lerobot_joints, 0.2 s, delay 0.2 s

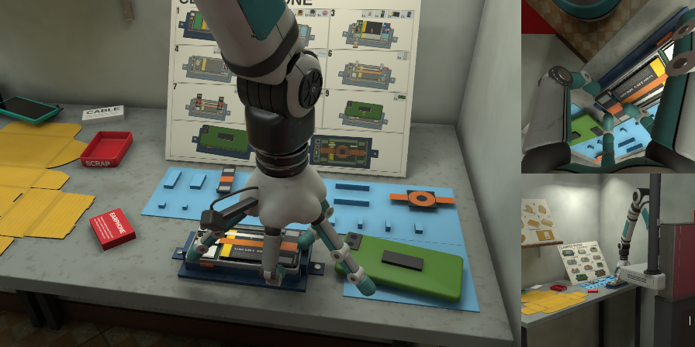R joints 13 31 119 -1 29 -20, 502 -103 32, 1 -1 -100, 99 13 0, 47, tips 0 -31 134, 113 -37 129, 19 26 133, -18 26 133, -110 -36 131. Torso joints 689. Base. Camera 81 -281 485, 74 37 -57, 42 -91 -4
{"j1.pos": 12.8, "j2.pos": 31.0, "j3.pos": 119.1, "j4.pos": -1.1, "j5.pos": 29.4, "j6.pos": -19.5, "grip.pos": 30, "thumb_x.pos": 0.0, "thumb_y.pos": -31.5, "thumb_z.pos": 133.7, "index_x.pos": 112.6, "index_y.pos": -36.7, "index_z.pos": 128.9, "middle_x.pos": 18.6, "middle_y.pos": 25.5, "middle_z.pos": 133.0, "ring_x.pos": -18.4, "ring_y.pos": 25.8, "ring_z.pos": 133.2, "little_x.pos": -110.5, "little_y.pos": -35.5, "little_z.pos": 131.5, "t1.pos": 688.9, "forward.pos": 0.0, "left.pos": 0.0, "turn_left.pos": 0.0}

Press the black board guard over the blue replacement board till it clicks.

{"j1.pos": 12.3, "j2.pos": 29.2, "j3.pos": 117.0, "j4.pos": -0.8, "j5.pos": 33.5, "j6.pos": -19.5, "grip.pos": 32, "thumb_x.pos": 0.0, "thumb_y.pos": -32.6, "thumb_z.pos": 134.7, "index_x.pos": 112.7, "index_y.pos": -36.9, "index_z.pos": 128.8, "middle_x.pos": 19.3, "middle_y.pos": 27.0, "middle_z.pos": 134.2, "ring_x.pos": -19.7, "ring_y.pos": 27.0, "ring_z.pos": 134.4, "little_x.pos": -113.9, "little_y.pos": -36.6, "little_z.pos": 127.9, "t1.pos": 688.8, "forward.pos": -0.1, "left.pos": 0.0, "turn_left.pos": 0.0}
